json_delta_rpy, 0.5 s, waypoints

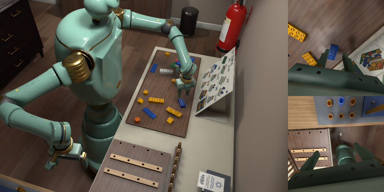R 158 -563 225, 0 0 -100, -99 -17 0, 110. L 525 121 72, 0 2 -100, 87 49 1, 44. Base. Camera 546 -927 1091, -18 68 -72, 96 28 2

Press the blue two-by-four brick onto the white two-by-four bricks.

{"right": {"position": {"x": -0.1, "y": 0.3, "z": 0.1}}, "left": {"position": {"x": 4.4, "y": -24.9, "z": -14.5}, "rotation": {"roll": 0.0, "pitch": 0.0, "yaw": -3.7}}}
